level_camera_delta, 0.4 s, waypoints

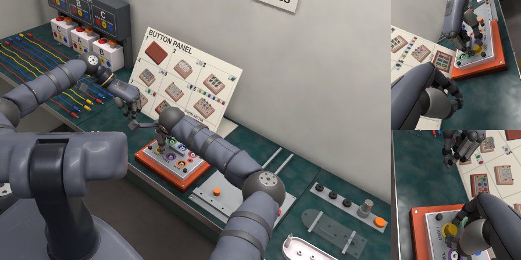R -58 813 834, -1 100 0, -19 0 98, 11, tips 15 28 124, 15 64 126, 7 44 68, -10 41 61, -21 40 55. L -165 792 946, 17 98 -4, -96 18 24, 0, tips 14 -42 123, 17 -53 126, 6 -43 69, -10 -41 61, -21 -40 55. Camera 1724, 4 66 75, 100 -6 0

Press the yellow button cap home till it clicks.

R500500500500500499505t500497500i499504500m500500502r500499503l500499503 L501499499500500500500t501497499i501503499m500500501r500500500l500500500
